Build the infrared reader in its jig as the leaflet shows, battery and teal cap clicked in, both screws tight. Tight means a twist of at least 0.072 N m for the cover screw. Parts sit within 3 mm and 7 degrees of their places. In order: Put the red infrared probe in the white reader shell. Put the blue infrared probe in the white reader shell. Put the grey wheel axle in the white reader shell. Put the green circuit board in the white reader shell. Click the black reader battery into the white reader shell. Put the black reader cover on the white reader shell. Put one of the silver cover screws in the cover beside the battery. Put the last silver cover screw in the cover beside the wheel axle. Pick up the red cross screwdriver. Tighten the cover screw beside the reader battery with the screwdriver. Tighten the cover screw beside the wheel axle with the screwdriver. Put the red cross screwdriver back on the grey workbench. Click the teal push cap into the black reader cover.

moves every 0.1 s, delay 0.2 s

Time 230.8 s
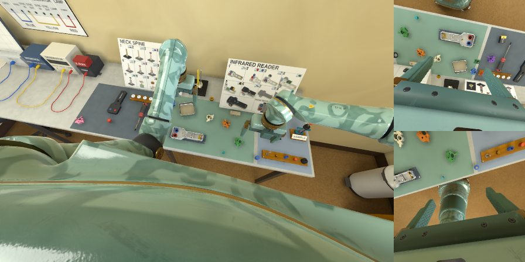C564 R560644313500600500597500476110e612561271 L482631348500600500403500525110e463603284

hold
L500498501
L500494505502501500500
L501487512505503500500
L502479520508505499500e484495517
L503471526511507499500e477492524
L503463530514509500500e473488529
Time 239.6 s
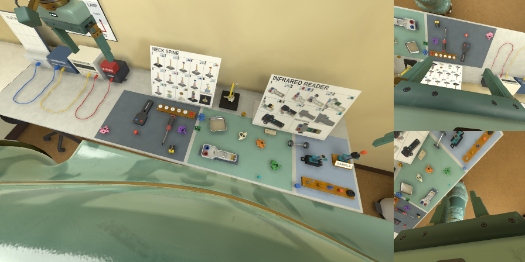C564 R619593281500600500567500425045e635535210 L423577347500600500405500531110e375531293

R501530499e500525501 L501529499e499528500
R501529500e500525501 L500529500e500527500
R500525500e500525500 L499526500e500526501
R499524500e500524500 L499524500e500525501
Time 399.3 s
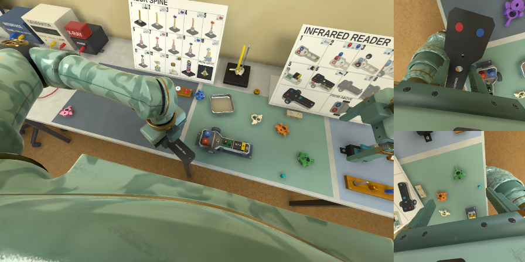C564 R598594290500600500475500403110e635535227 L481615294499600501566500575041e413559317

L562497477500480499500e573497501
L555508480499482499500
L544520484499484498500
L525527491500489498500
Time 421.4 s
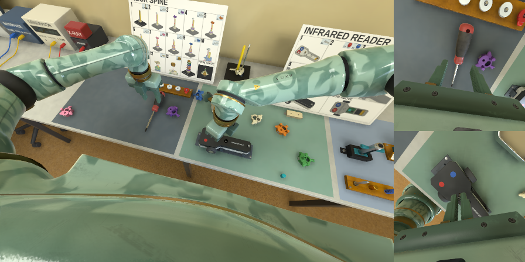C564 R518627306500600500565500576008e581540292 L453628346500600499597500475049e395566304

R500506499
R500508500
R500509500
R501507500
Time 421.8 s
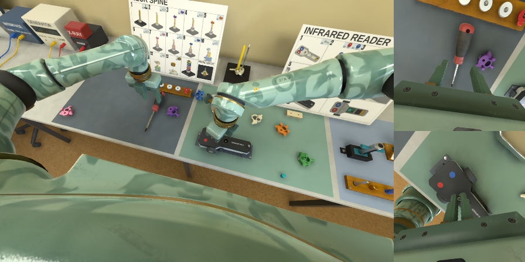C564 R518629306500600500565500576008e581541292 L453628346500600499597500475049e395566304

hold
hold
R500502500500525499500
R500502500500549499500
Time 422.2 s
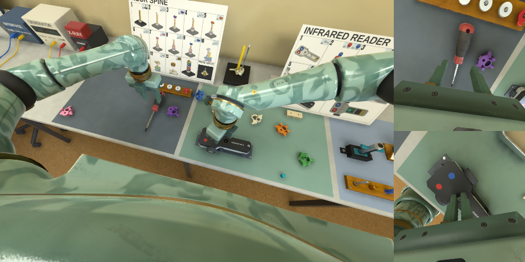C564 R518632306500600500565500576008e581542292 L453628346500600500597500475049e395566304

R500502500501560500500
R500502500501563500500
R500502500500563500500e508522493
R500502500500562500500
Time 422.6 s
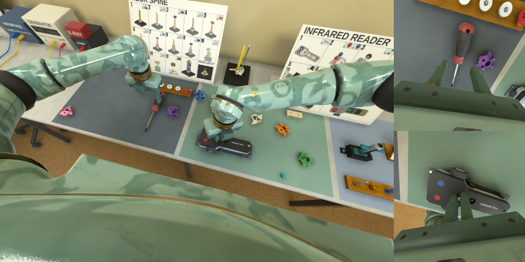C564 R518632306500600501598500519008e582546291 L453628346500600500597500475049e395566304

R500502500500563500500
R499502500501563500500
R499502500501562500500e503523492
R499502500501563500500
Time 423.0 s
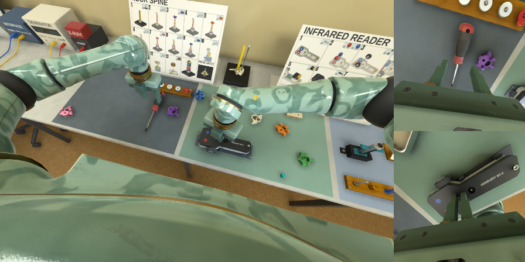C564 R518632306501600500576500435008e585554289 L453628346500600500597500475049e395566304

R499502500500563500500
R499502500501563500500
R499502500501562500500
R499502501501563500500e500513494
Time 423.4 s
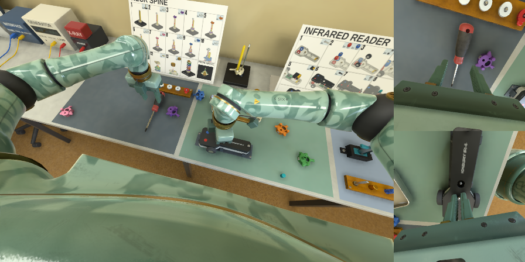C564 R518632306501600500497500400008e586562285 L453628346500600500597500475049e395566304

R499502501501563500500e500506497
R499502501501562500500e500503499
R499502501501562500500e500502499
R500502501501562500500e500501500
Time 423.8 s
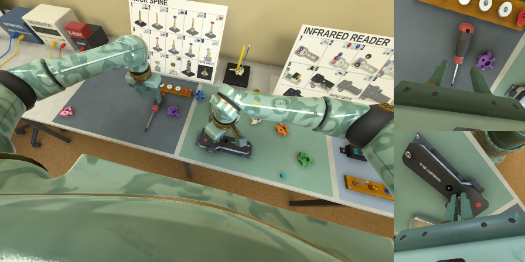C564 R518632306501600499420501440008e586567283 L453628346500600500597500475049e395566304

R500502501501562499500e500500500
R500502501501562499500e499501500
R500502501501562499500e500501499
R500502501501562500500e500502499
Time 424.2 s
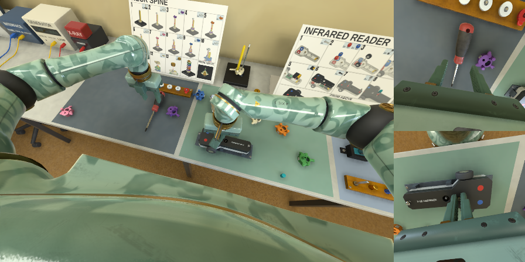C564 R518632306501600499403501525008e586567283 L453628346500600500597500475049e395566304

R500502501501563500500e500502499
R500502501500563500500e500502499
R500502501500563500500e500502499
R500502501501563499500
